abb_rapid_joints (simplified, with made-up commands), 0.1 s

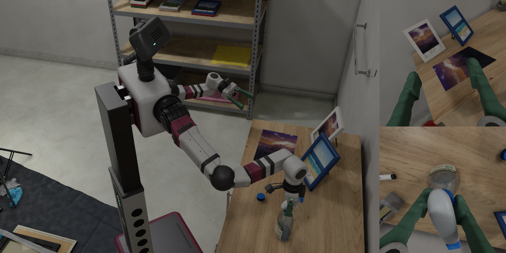R joints 6 73 87 72 -94 38, 353 -582 1029, 1 -1 -100, 64 77 0, 32. L joints 31 11 51 -87 63 -99, 574 56 1029, 42 -88 -22, -91 -41 -9, 78. Torso joints 872. Camera -368 -1284 2242, 32 69 -65, 89 -45 -3
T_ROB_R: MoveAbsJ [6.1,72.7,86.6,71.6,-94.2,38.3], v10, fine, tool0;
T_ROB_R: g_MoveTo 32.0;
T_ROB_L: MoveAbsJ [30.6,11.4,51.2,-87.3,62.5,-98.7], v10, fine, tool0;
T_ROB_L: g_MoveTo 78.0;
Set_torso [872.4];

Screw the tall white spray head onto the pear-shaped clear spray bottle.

T_ROB_R: MoveAbsJ [6.8,71.7,85.9,70.8,-94.5,37.8], v40, fine, tool0;
T_ROB_R: g_MoveTo 0.0;
T_ROB_L: MoveAbsJ [31.0,11.4,50.4,-87.1,62.5,-99.1], v40, fine, tool0;
